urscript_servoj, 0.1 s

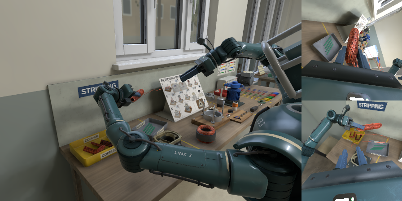R joints 138 30 -94 109 -83 54 49, 434 37 365, 61 55 -57, 66 -75 0, 28. L joints 89 34 -70 55 138 -65 166, 648 123 250, 24 -92 -32, -58 -40 71, 34. Torso joints 259. Base. Camera -12 642 521, 69 -65 -32, -69 -73 0
servoj([2.4101, 0.5229, -1.6465, 1.8961, -1.4470, 0.9349, 0.8581]) # right
rq_move(190) # right
servoj([1.5610, 0.6001, -1.2214, 0.9597, 2.4169, -1.1376, 2.9021]) # left
rq_move(177) # left
set_torso([0.259])
set_base([0.000, 0.000, 0.0000])

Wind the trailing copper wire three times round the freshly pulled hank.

servoj([2.4106, 0.5233, -1.6463, 1.8972, -1.4473, 0.9350, 0.8589]) # right
servoj([1.5590, 0.6023, -1.2182, 0.9636, 2.4198, -1.1342, 2.9000]) # left
rq_move(255) # left
set_base([0.000, 0.000, -0.0001])
